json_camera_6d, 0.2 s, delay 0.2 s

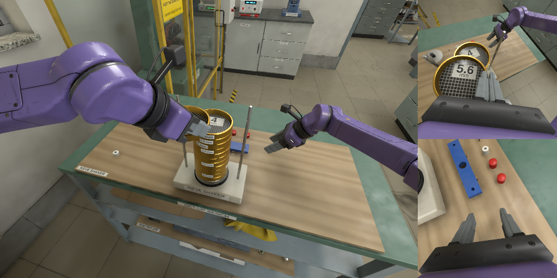R 238 20 719, -49 39 78, 51 -60 62, 55. L -17 -22 397, 54 20 82, 64 54 -55, 5. Base. Camera 1433, 0 -72 -69
{"right": {"position": [0.238, 0.020, 0.719], "rotation": [-0.704, -0.704, -0.094, 0.514, -0.596, 0.617], "gripper": 0.055}, "left": {"position": [-0.017, -0.022, 0.397], "rotation": [0.551, -0.819, -0.160, 0.638, 0.538, -0.551], "gripper": 0.005}, "base": [0.000, 0.000, 0.000]}

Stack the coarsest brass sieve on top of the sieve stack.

{"right": {"position": [0.238, 0.020, 0.720], "rotation": [-0.704, -0.704, -0.094, 0.513, -0.595, 0.618], "gripper": 0.055}, "left": {"position": [0.039, -0.046, 0.432], "rotation": [0.583, -0.788, -0.199, 0.564, 0.569, -0.598], "gripper": 0.000}, "base": [0.000, 0.000, 0.000]}
